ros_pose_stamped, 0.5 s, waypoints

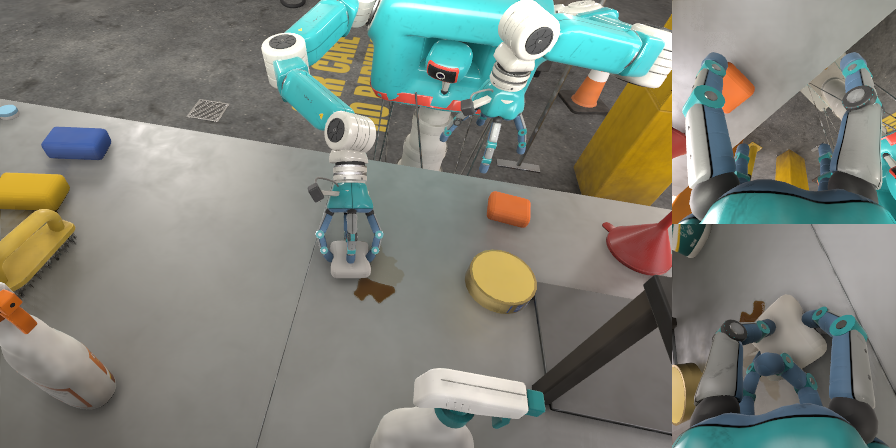R 733 -163 18, 72 17 -67, -65 -15 -74, 0, tips 0 -21 123, 33 0 123, 0 -17 79, -33 0 124. L 486 47 120, 0 0 -100, 0 -100 0, 126, tips 0 73 123, 73 0 123, 0 -73 123, -73 0 123. Camera 1163 -136 595, -65 -8 -76, -19 98 5
right_pose: {position: {x: 0.7327, y: -0.1632, z: 0.0179}, orientation: {x: -0.716, y: 0.568, z: -0.252, w: 0.318}}
right_gripper: {position: 0.0000}
right_thumb: {thumb_x: 0.0000, thumb_y: -0.0207, thumb_z: 0.1234}
right_index: {index_x: 0.0326, index_y: 0.0000, index_z: 0.1235}
right_middle: {middle_x: 0.0000, middle_y: -0.0173, middle_z: 0.0789}
right_ring: {ring_x: -0.0330, ring_y: 0.0000, ring_z: 0.1242}
left_pose: {position: {x: 0.4862, y: 0.0471, z: 0.1197}, orientation: {x: 1.000, y: 0.000, z: -0.001, w: 0.000}}
left_gripper: {position: 0.1261}
left_thumb: {thumb_x: 0.0000, thumb_y: 0.0727, thumb_z: 0.1231}
left_index: {index_x: 0.0728, index_y: 0.0000, index_z: 0.1231}
left_middle: {middle_x: 0.0000, middle_y: -0.0728, middle_z: 0.1231}
left_ring: {ring_x: -0.0728, ring_y: 0.0000, ring_z: 0.1231}

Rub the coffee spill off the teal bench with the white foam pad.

right_pose: {position: {x: 0.7591, y: -0.1014, z: 0.0159}, orientation: {x: -0.717, y: 0.569, z: -0.251, w: 0.316}}
right_gripper: {position: 0.0004}
right_thumb: {thumb_x: 0.0000, thumb_y: -0.0201, thumb_z: 0.1232}
right_index: {index_x: 0.0295, index_y: 0.0000, index_z: 0.1229}
right_middle: {middle_x: 0.0000, middle_y: -0.0172, middle_z: 0.0796}
right_ring: {ring_x: -0.0286, ring_y: 0.0000, ring_z: 0.1231}
left_pose: {position: {x: 0.4867, y: 0.0470, z: 0.1194}, orientation: {x: 1.000, y: -0.001, z: -0.001, w: 0.000}}
